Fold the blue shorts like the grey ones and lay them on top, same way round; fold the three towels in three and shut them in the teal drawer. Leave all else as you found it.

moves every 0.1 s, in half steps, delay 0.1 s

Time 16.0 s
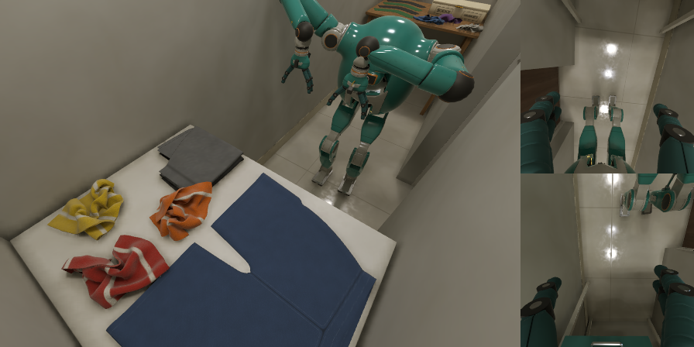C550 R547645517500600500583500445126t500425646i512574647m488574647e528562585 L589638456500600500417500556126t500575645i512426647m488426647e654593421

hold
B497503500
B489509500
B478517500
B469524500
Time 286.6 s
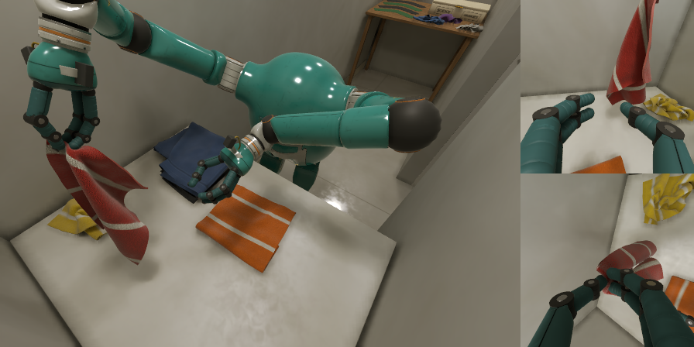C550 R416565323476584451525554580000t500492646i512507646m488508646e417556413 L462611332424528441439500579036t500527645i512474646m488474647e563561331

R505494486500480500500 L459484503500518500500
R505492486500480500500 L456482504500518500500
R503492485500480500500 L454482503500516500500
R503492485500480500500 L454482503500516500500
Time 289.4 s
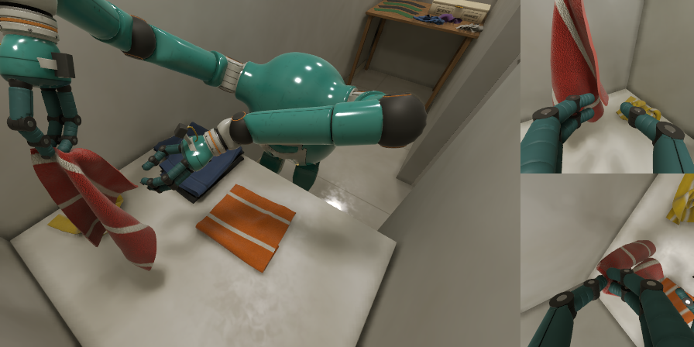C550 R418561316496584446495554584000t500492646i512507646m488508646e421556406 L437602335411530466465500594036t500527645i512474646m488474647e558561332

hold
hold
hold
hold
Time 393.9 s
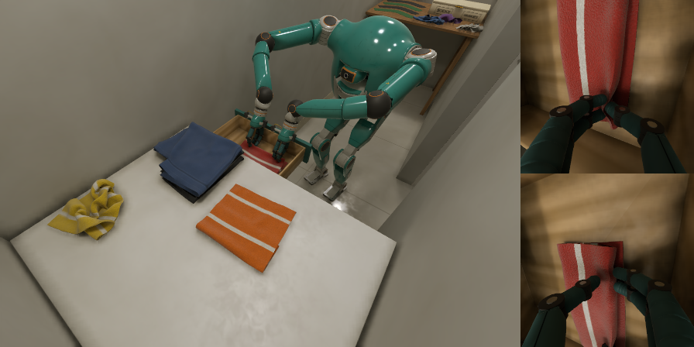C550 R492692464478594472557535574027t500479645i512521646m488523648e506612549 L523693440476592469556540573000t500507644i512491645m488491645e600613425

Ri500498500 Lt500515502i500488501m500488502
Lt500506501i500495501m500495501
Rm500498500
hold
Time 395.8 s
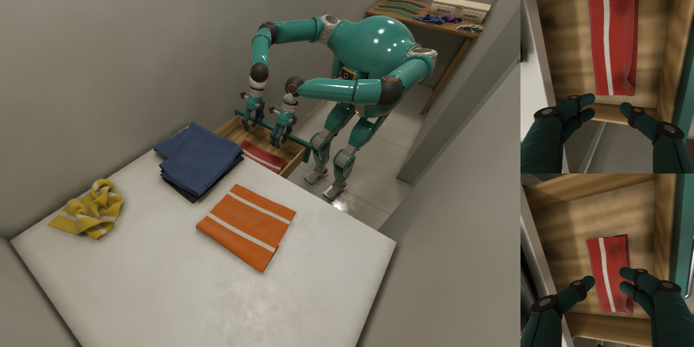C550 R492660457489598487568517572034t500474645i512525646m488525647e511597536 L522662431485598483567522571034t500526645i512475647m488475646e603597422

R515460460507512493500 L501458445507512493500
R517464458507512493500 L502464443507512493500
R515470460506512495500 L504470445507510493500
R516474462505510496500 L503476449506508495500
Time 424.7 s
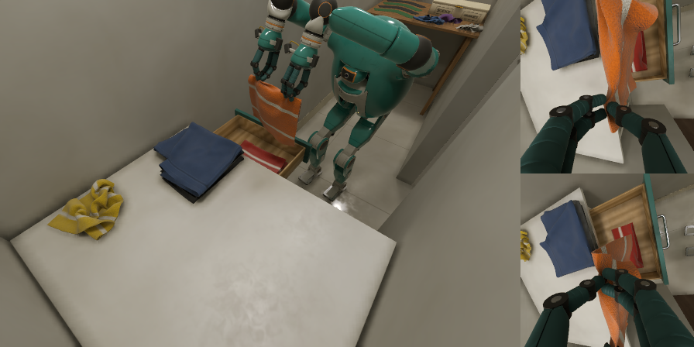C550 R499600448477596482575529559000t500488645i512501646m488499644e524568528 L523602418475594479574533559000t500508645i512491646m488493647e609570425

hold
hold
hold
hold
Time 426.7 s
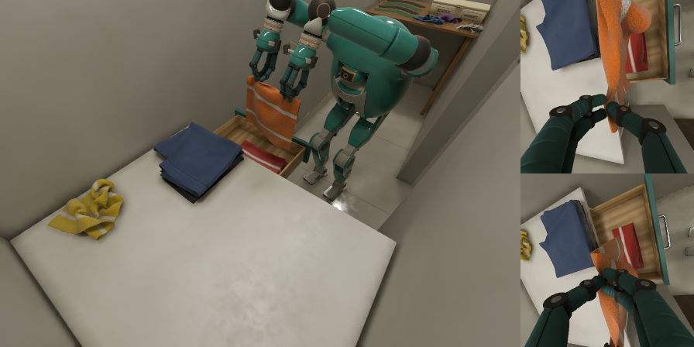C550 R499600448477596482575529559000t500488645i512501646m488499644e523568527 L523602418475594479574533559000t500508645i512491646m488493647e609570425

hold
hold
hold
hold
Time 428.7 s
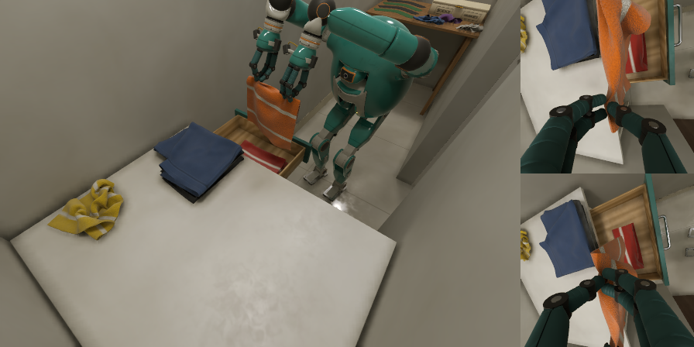C550 R498600450477596482574529561000t500488645i512501646m488499644e521569531 L523602421475594479572533561000t500508645i512491646m488493647e608570426

R478518536501488498500 L495518553501488498500
R480522532501486498500 L498524549501488498500
R482528534501484498500 L499528548501486498500
R486530531501484498500 L499532543501486498500
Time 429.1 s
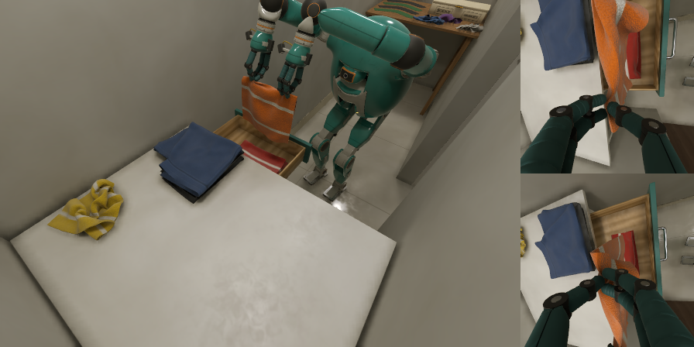C550 R494605457480596480567528569000t500488645i512501646m488499644e514572540 L522607432478595477566532568000t500508645i512491646m488493647e605571428

R490532529501486498500 L500532539501486498500
R497534522501488498500 L503534531500486500500
R502538518501488498500 L507538524500488500500
R506542516 L511542520503494499500
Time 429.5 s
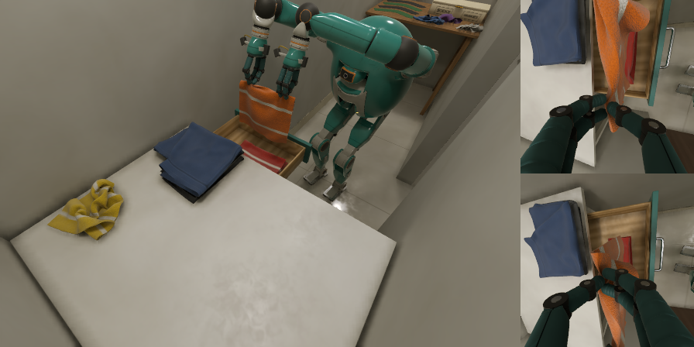C550 R492612463483596479560527575000t500488645i512501646m488498644e510576547 L523614440480595474559532574000t500508645i512491646m488493647e603573429

R508544513501498498500 L510544514
R508546510 L509546511501500498500
R508546510 L508548510
R506546509501500498500 L505546506501500498500
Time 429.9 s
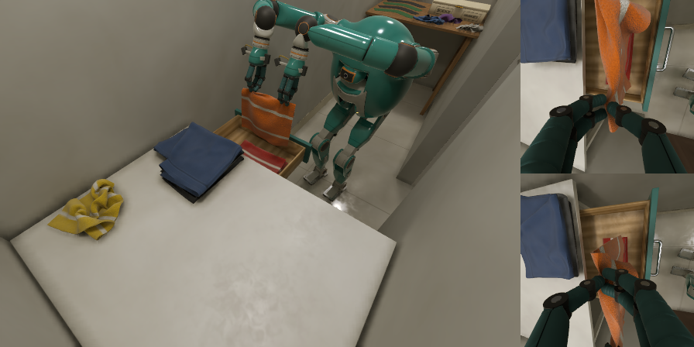C550 R494622466484596479558526577000t500488645i512501646m488498644e507580551 L525625443482595475558531576000t500508645i512491646m488493647e604577427

R505542506 L505540503
R505526503 L504524501
hold
L500500500
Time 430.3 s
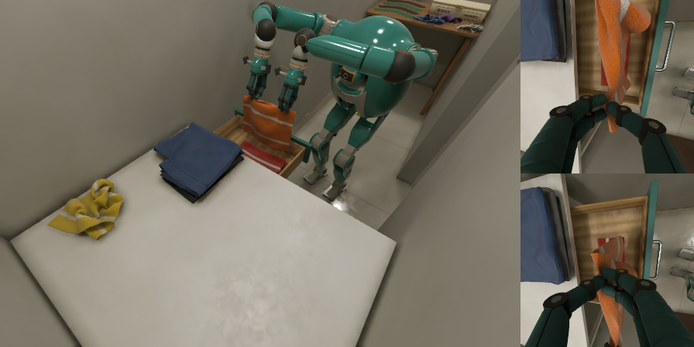C550 R495630467485597480559526577000t500488645i512501646m488498644e506583552 L526632444482595476558530576000t500508645i512491646m488493647e604580426

hold
hold
hold
hold
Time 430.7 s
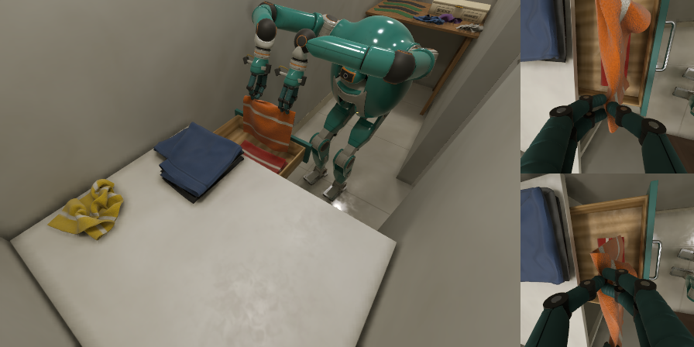C550 R495629467485597480559525577000t500488645i512501646m488498644e506583552 L526632444482595476558530576000t500508645i512491646m488493647e604580426

hold
hold
hold
hold
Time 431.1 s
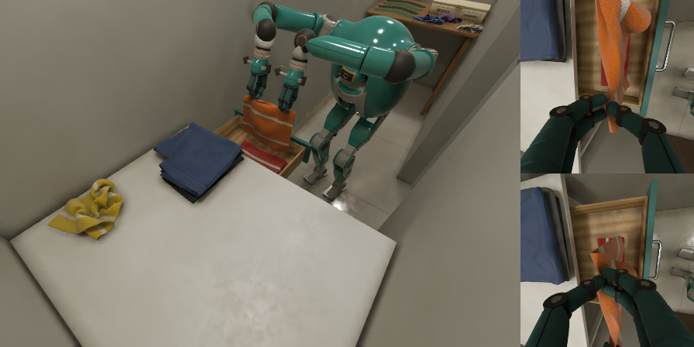C550 R495629467485597480559525577000t500488645i512501646m488498644e506583552 L526631444482595476558530576000t500508645i512491646m488493647e604580426

hold
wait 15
R499506502500502500500 L498502499500502500500
R501512503500504500500 L497506498502504501500
R501516503500504500500 L495510497502504501500
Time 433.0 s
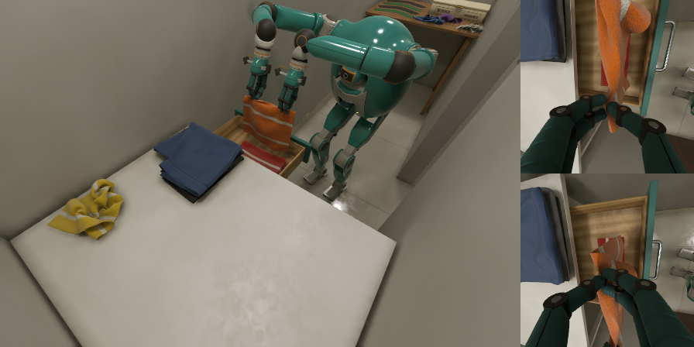C550 R495630468485597480559525576000t500488645i512501646m488498644e506583552 L525632444482595476559530575000t500508645i512491646m488493647e604581425

R500516500500504500500 L496510495500504500500
R500516500500506500500 L496510495501506498500
R502518501500506500500 L496512495501506498500
R500518500 L495514497500504500500
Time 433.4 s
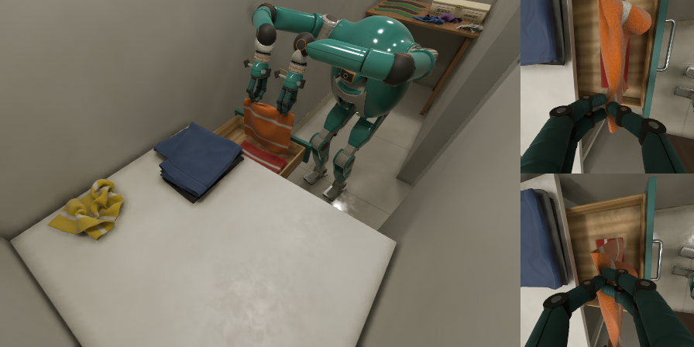C550 R495634468484597481562525574000t500488645i512501646m488498644e506585552 L524634443481596478562529573000t500508645i512491646m488494647e604582425

R498518499500502500500 L496516495
R497518498 L496518495500502500500
R496518495 L496518495
R494516491 L496516495
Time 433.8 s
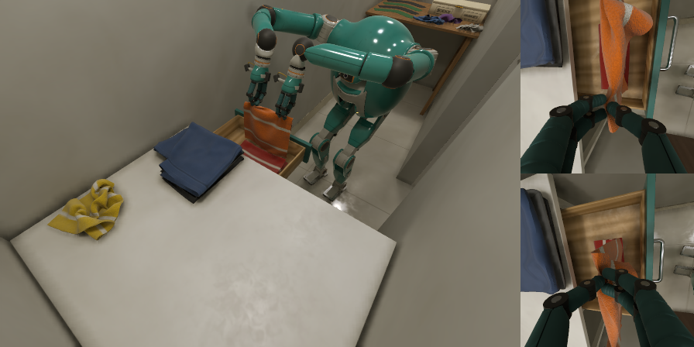C550 R495638467483597481563525573000t500488645i512501646m488498644e505587552 L523638442481596478563529572000t500508645i512491646m488494647e603584424

R494516491 L496516492
R491516492 L492516490499498502500
R490514490499498502500 L491514489
R489514488 L491512489
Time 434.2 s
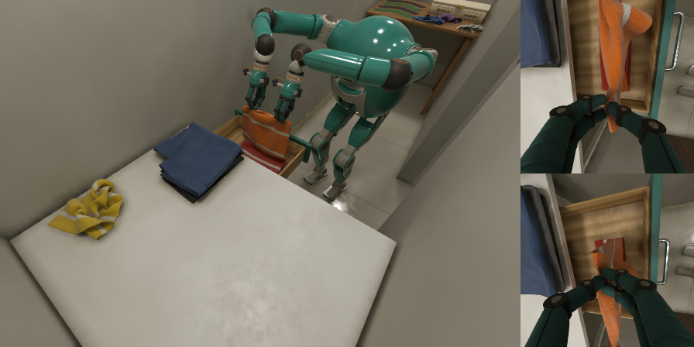C550 R493642465483597481563525573000t500488645i512501646m488498644e505588550 L522641440480595478562530572000t500508645i512491646m488494647e603586424

R489512485 L490512486
R489512485 L490512486499498502500
R489512485499500502500 L490512486
R489514485499498502500 L490512486
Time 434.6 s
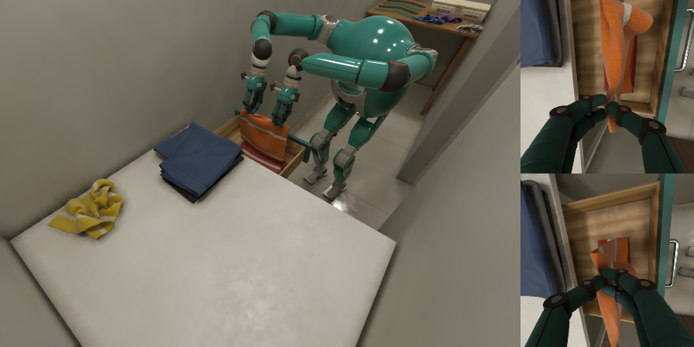C550 R490644462483597480563526573000t500488645i512501646m488498644e506590547 L520644437480595477561530573000t500508645i512491646m488494647e602588425

R489514488 L490514486
R489514488 L491514489499498502500
R490512486499500502500 L491512489
R492512487499498502500 L491512489
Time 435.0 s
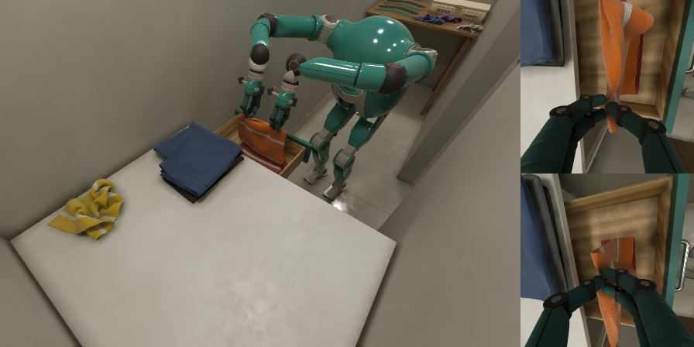C550 R488647459483596479562527574000t500488645i512501646m488498644e507592544 L518647434480595476561531573000t500508645i512491646m488494647e601590425

R489512488 L492512487498498499500
R489512488 L492512487
R491512489499498502500 L491512489
R491512489 L492514490499500502500
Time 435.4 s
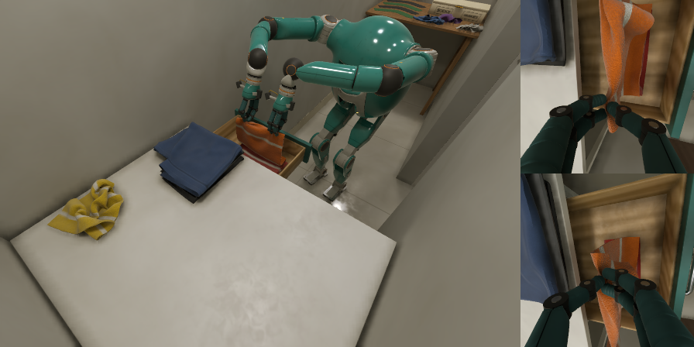C550 R486650456483596479561527574000t500488645i512501646m488498644e508594541 L516650432480595476560531574000t500508645i512491646m488494647e599592426

R491512489 L492512490499498502500
R491512489 L492510490
R492512490 L494510491
R492510490499498502500 L494510491
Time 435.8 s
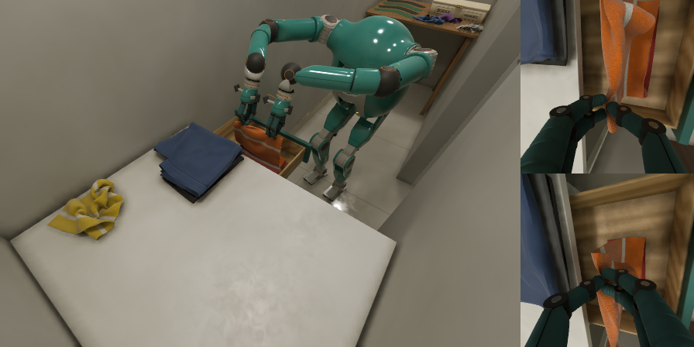C550 R484653453482596478560528575000t500488645i512501646m488498644e509596538 L514653429480595475559532574000t500508645i512491646m488494647e599594427

R492510490 L494510491499498502500
R491510492 L494510491
R493508493 L496510492
R496504495 L498506496
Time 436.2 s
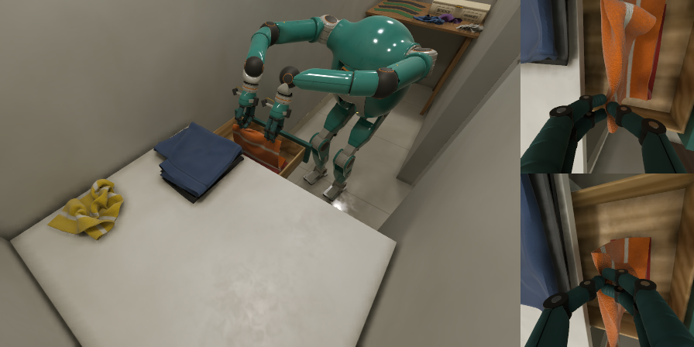C550 R482655451482596478559529575000t500488645i512501646m488498644e510598536 L512655428479595475558533574000t500508645i512491646m488493647e598595427

hold
hold
hold
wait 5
R495502494500498500500 L495502494
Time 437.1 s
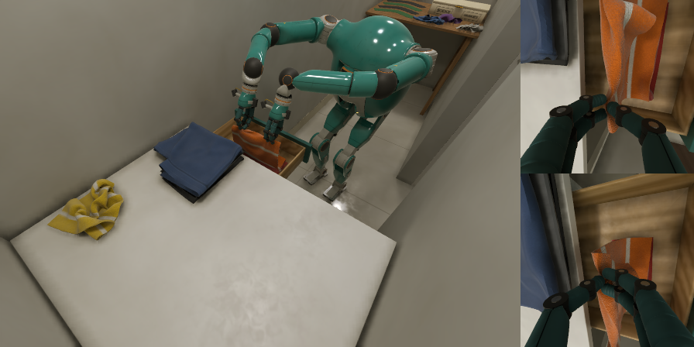C550 R482655451482596478559529575000t500488645i512501646m488498644e510598536 L512655427479594474558533574000t500508645i512491646m488493647e598595428

R490506486 L490504486
R490508483499500502500 L489508485499498502500
R490508486 L491508484
R491510489497498501500 L492508487497500501500
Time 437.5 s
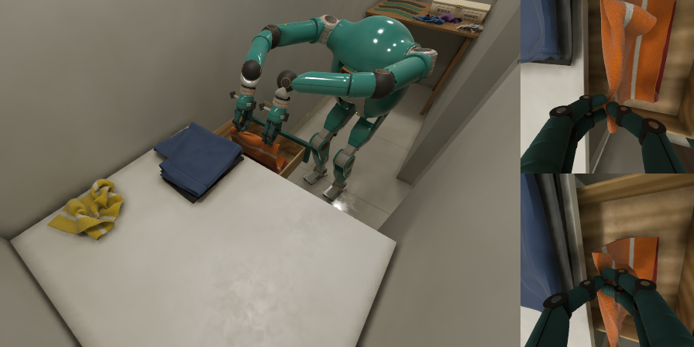C550 R480657448482596477559530575000t500488645i512501646m488498644e512599532 L510657424479594474557533575000t500508645i512491646m488493647e597596429

R491512489497498501500 L491510489496500502500
R491512492499498502500 L493514493
R496512492498498503500 L496514492499498502500
R498514496495500504500 L498514496496498502500
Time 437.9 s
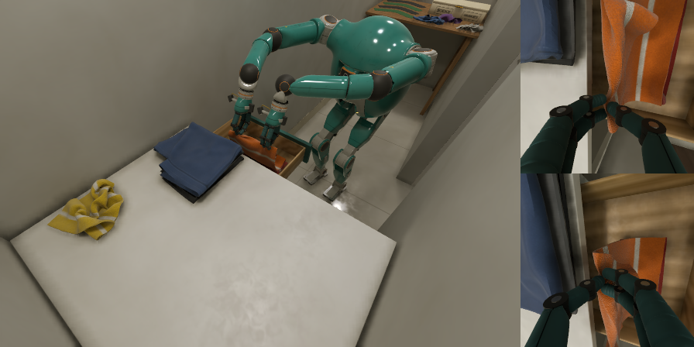C550 R478659445481595475557531576000t500488645i512501646m488498644e513601530 L509659422478594472557535574000t500508645i512491646m488493647e596598430

R500516500495500504500 L500516500495500504500
R501518503494500505500 L502518504492500504500
R504518505491500506500e486498524 L505520503491498506500
R506516509492500504500e486498527 L505518506493500507500
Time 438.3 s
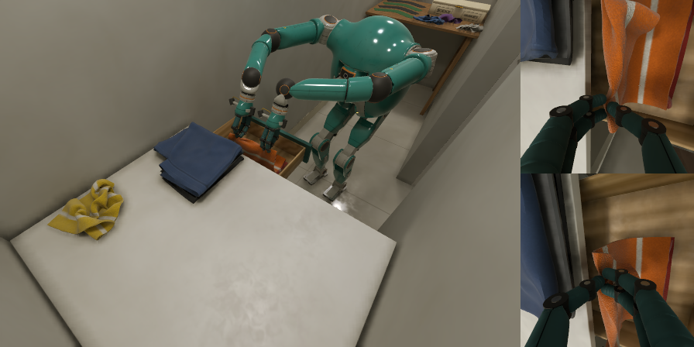C550 R478663446477593470556537574000t500488645i512501646m488498644e510602534 L509663422475591467555541573000t500508645i512491646m488493647e597600429

R507514507494500505500 L506516509494500505500
R509514508495500504500 L508516510495500504500
R508512510493498503500 L508514510495500504500
R509510511495498504500 L509510511495500504500
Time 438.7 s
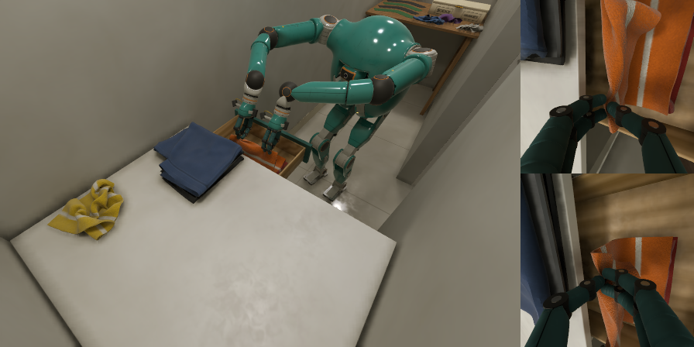C550 R480666448474590466554543572000t500488645i512501646m488498644e508603539 L510667424472588463553547571000t500508645i512491646m488493647e598600427

R509510511496500502500 L509510511496500502500
R509508511496500502500 L509510511496500502500
R509506511496500502500 L508508510496500502500
R507502507 L505504506
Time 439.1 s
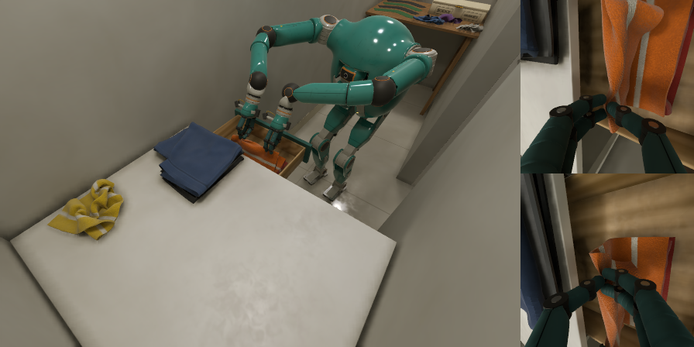C550 R482668450472589463553546571000t500488645i512501646m488498644e506603544 L512669427470587460552550569000t500508645i512491646m488493647e599601426

hold
hold
hold
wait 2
R495496497499500502500 L498498499
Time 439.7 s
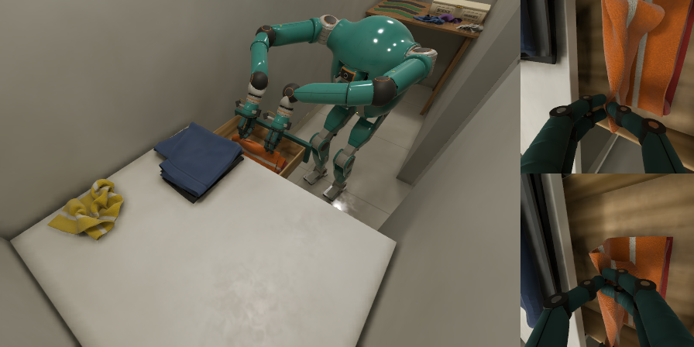C550 R482668450472589463553546571000t500488645i512501646m488498644e506603544 L512669427470587460552550569000t500508645i512491646m488493647e599601426

R492494494 L495496497
R491494492496500502500 L493494495
R491494492 L493496495
R491494492496502502500 L495496494
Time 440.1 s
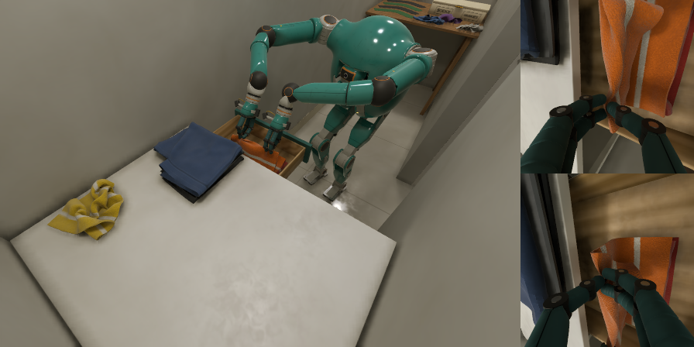C550 R480667449471588461553548570000t500488645i512501646m488498644e506603544 L511668426470587460552550569000t500508645i512491646m488493647e599601426

R491494489 L495496494
R490496490498500503500 L493498493
R490498490498500503500 L493500493501500498500
R490502490496500502500 L493500493
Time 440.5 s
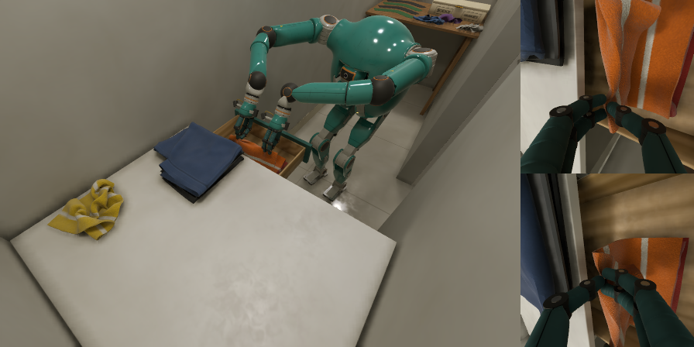C550 R478666447469586460552551569000t500488645i512501646m488498644e507604542 L510667425470587461553549569000t500508645i512491646m488493647e598601427

R489502488496500502500 L491500492
R487504487 L490500490501500498500
R487506487498500503500 L492502490
R490510490 L493502493
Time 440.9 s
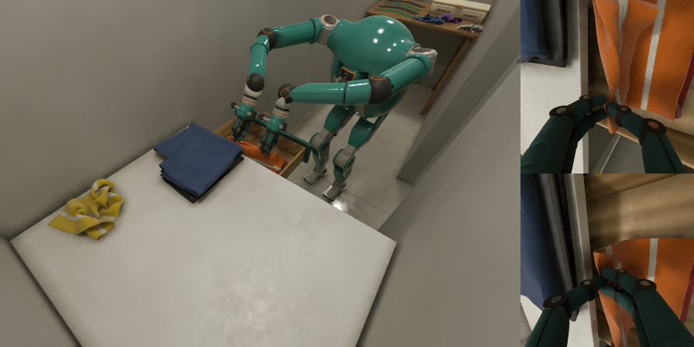C550 R475667443468585458551553568000t500488645i512501646m488498644e508605540 L508668422471588461553548570000t500508645i512491646m488493647e596601429

R492510494498500503500 L493502495502500501500
R497512498 L498504499
R502514501497500501500 L502508501
R504516505 L503510502
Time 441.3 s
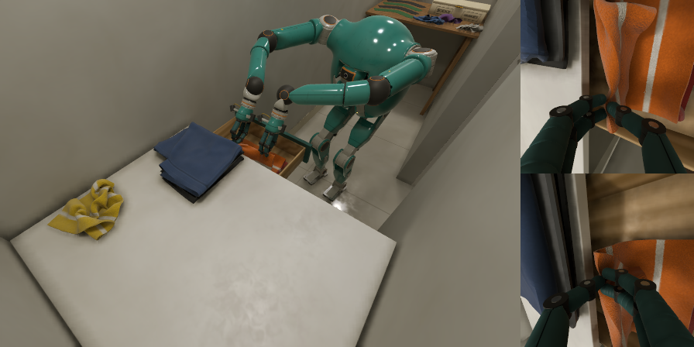C550 R475669443467584456551555567000t500488645i512501646m488497643e508607539 L507669422471588462553548570000t500508645i512491646m488493647e596602429

R504516508 L502510504
R504516508499500502500 L504510505
R504514508 L503510507
R506512509 L504510505
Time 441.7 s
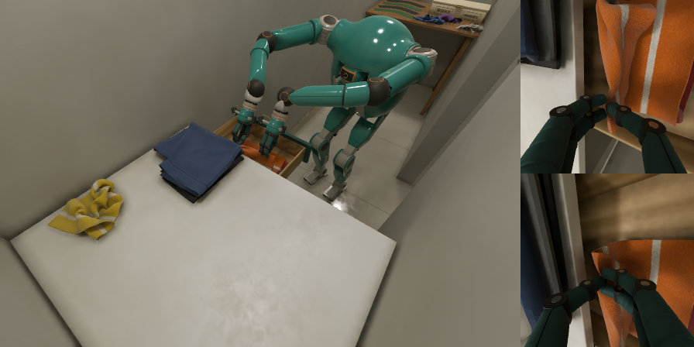C550 R476673444466583456550556566000t500488645i512501646m488497643e507608541 L508671423471588462553548570000t500508645i512491646m488493647e596603429

R506508509 L505508506
R508508510 L507508507
R508506510 L507508507
R508506510 L507508507
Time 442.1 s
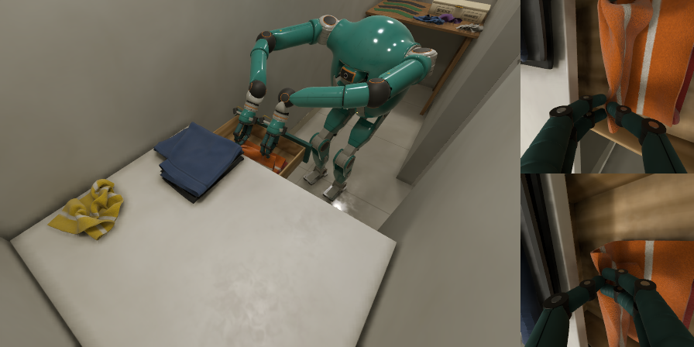C550 R477674447466583456550556566000t500488645i512501646m488497643e506609543 L509673425471588462553548570000t500508645i512491646m488493647e597604428

R508504510m500486492 L507506507
R509504511 L507506507
R508504510 L507506507
R505502506
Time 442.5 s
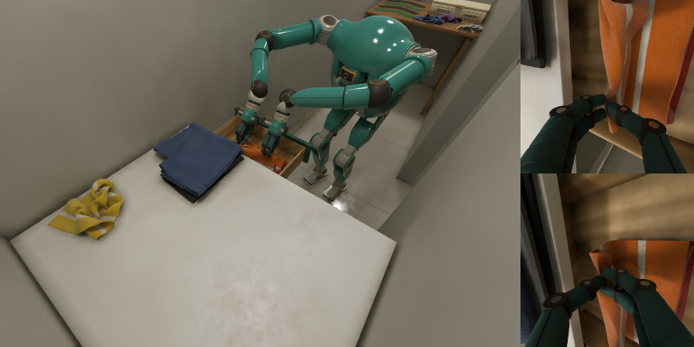C550 R479675449466583456550556566000t500488645i512501646m488497643e506609546 L511674427471588462553548570000t500508645i512491646m488493647e597604428

hold
hold
L500500500
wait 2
R503498502501500498500 L503500502501500498500
R505496506 L504502505
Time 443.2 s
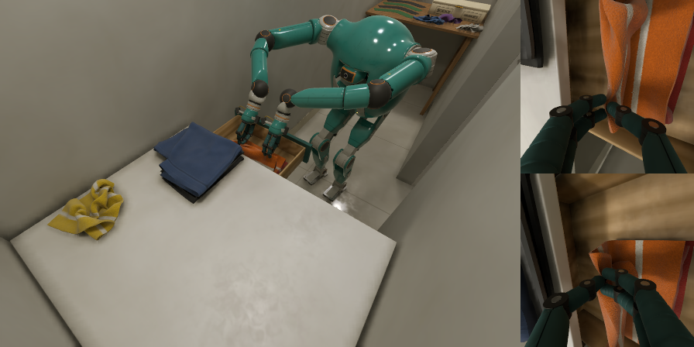C550 R480675449467583456550555567000t500488645i512501646m488497643e506609546 L511674427471588462553547570000t500508645i512491646m488493647e597604428

R506492509502500497500 L505502506
R508492510 L507502507
R509494508502500497500e498486503 L507502507501500498500
R509496511504500498500 L507502507
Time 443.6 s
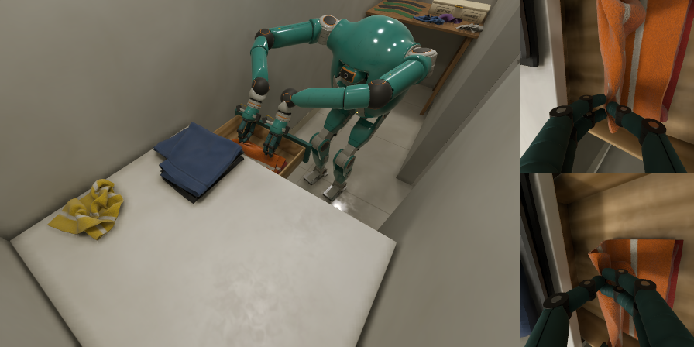C550 R481674451468585457551553567000t500488645i512501646m488497643e505607548 L512675428472588463553547570000t500508645i512491646m488493647e598604427

R509494511504500498500 L507502507501500498500
R509496511505500496500 L508504510
R509498511 L509506511
R509498511502500497500 L509506508501500498500
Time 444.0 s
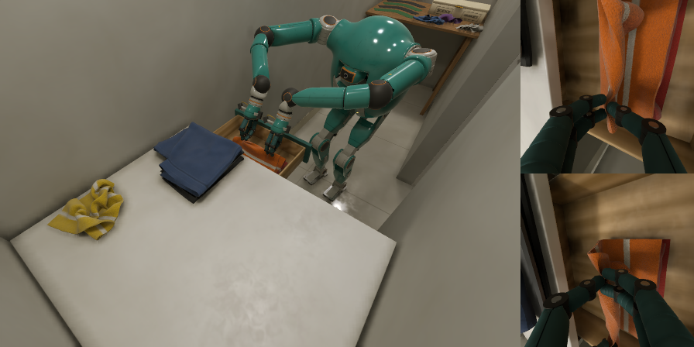C550 R484673454470586460552550569000t500488645i512501646m488497643e504605549 L514676431472589463554546571000t500508645i512491646m488493647e598604427

R511500512505500496500 L509506508
R511500512505500496500 L508506510
R509500511504500498500 L509506508501498498500
R508500510504500498500 L508508510
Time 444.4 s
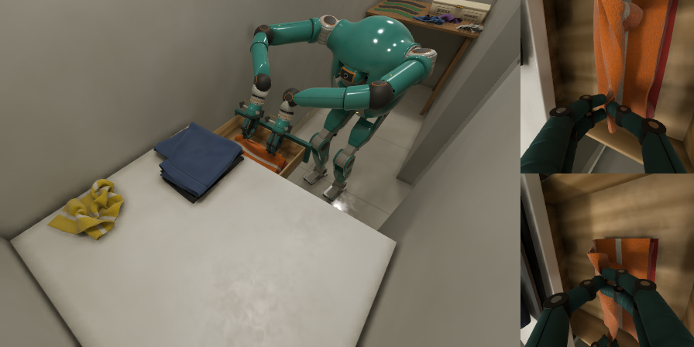C550 R486673457472588463553547571000t500488645i512501646m488497643e504604550 L516677433474589464554545571000t500508645i512491646m488493647e598605426

R509500511504500498500 L508508510
R509500511502500497500 L508508510
R509502508502500497500 L507508507503500499500
R507502507 L506508509
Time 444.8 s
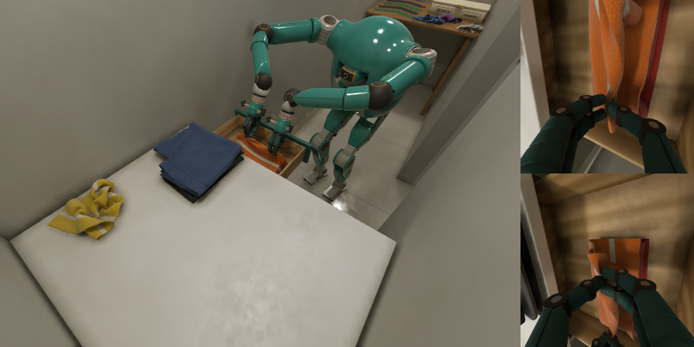C550 R488673459474590465554544572000t500488645i512501646m488497643e504604551 L518679435474590465554544572000t500508645i512491646m488493647e599606426

L504504505
R501500503
hold
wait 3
R501504503501502498500 L502502501
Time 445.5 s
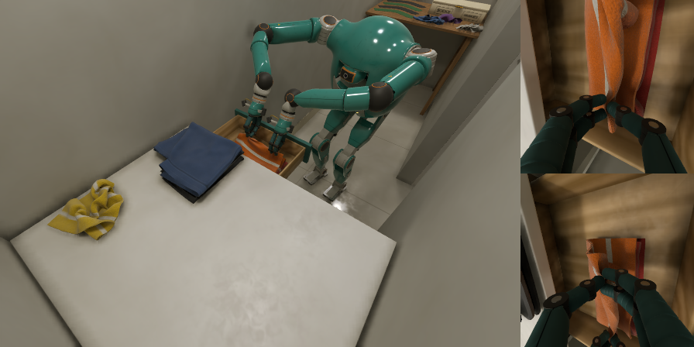C550 R488673460474590465554544572000t500488645i512501646m488497643e504604552 L518679436474590465554544572000t500508645i512491646m488493647e599606426

R502508504 L503504502
R502510504503500499500 L504508505
R504510505 L504508505
R504510505503500499500 L504508505
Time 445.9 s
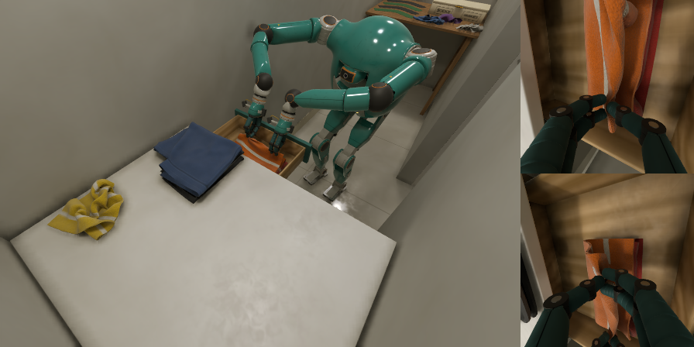C550 R489675460475591466555542572000t500488645i512501646m488497643e504604552 L519680436474590465554544572000t500508645i512491646m488493647e599606426

R503510507 L504508505
R504512505501500498500 L504508505501502498500
R504514505502500497500 L504508505
R504512505504500498500 L504508505
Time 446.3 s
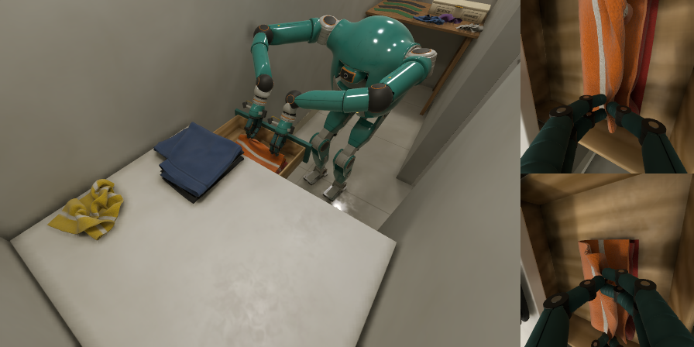C550 R490678462475591467555541573000t500488645i512501646m488497643e504605552 L519682437474590466555543572000t500508645i512491646m488493647e599607426

R504512505504500498500 L504510505501500498500
R504512505 L505510503
R502514504504500498500 L505508503503500499500
R502514504504500498500 L504508505503500499500
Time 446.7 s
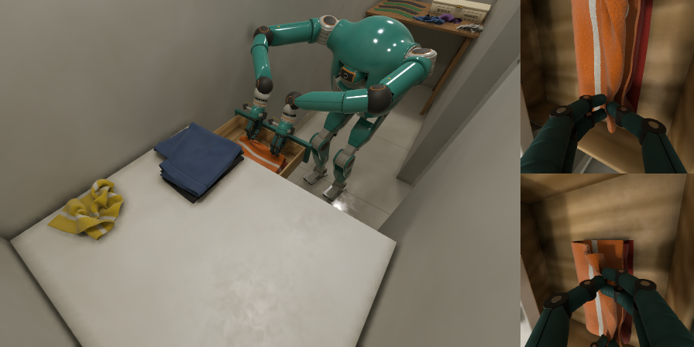C550 R490680463477592470556538574000t500488645i512501646m488497643e504607551 L520684438475591466555542572000t500508645i512491646m488493647e599608426

R505514503502500497500 L504510505
R502512504502500497500 L504510505502500497500
R502512504 L502508504
R502512504503500499500 L502508501
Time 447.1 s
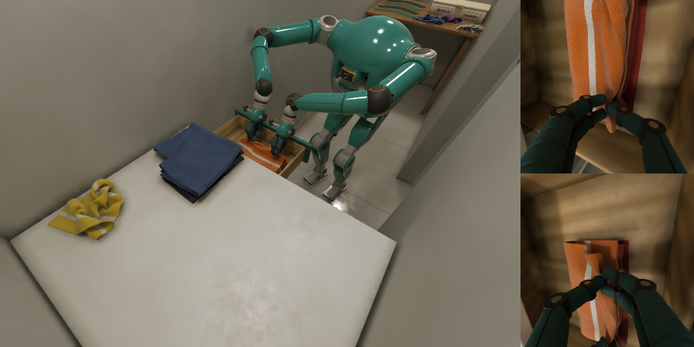C550 R491683464479594472557535575000t500488645i512501646m488497644e504608551 L521686440476592468556540573000t500508645i512491646m488493647e599609426

R502512501 L503508502
R502510501501500498500 L503506502
R501508503 L501506503
hold
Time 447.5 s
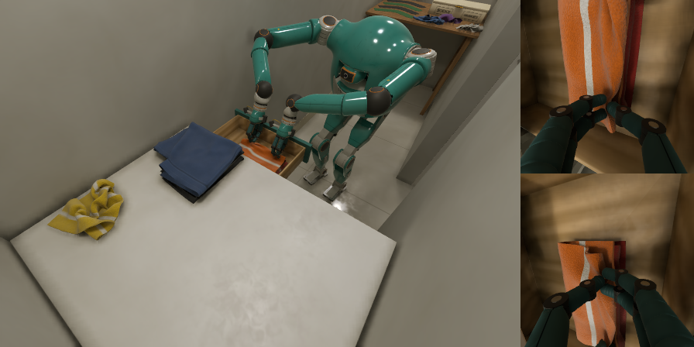C550 R492686464480594473557534575000t500488645i512501646m488497643e504609550 L522688440476592468556540573000t500508645i512491646m488493647e599610426

R500502500
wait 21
Rt500525486i500479488 Lt500473483
Rt500519490i500487492m500493495 Lt500480488i500515492m500516491
Rt500505497i500504498m500509501 Lt500497497i500501498m500500497
Rt500493501i500517500m500521503 Lt500511500i500491500m500489499
